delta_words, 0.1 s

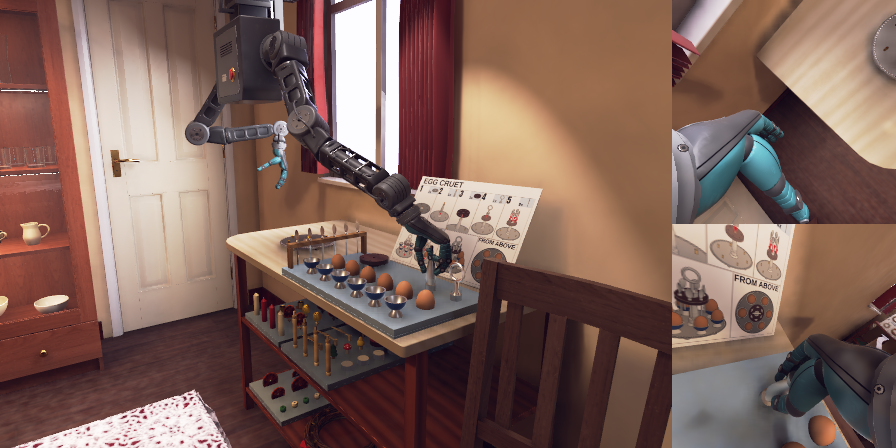R 239 358 1110, 0 100 -1, 95 0 -30, 18, tips 15 26 124, 24 59 126, 6 58 126, -10 40 65. L -301 225 2040, -66 71 -25, -65 -70 -30, 96, tips 15 12 123, 21 -106 124, 4 -106 125, -13 -107 122. Base. Camera 436, 0 21 98, 100 1 0

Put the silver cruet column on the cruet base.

R right 0 close 15t500509498i499495498m500495498r500500497 L right 0t500500500i500500500m500500500r500500500 B500500500
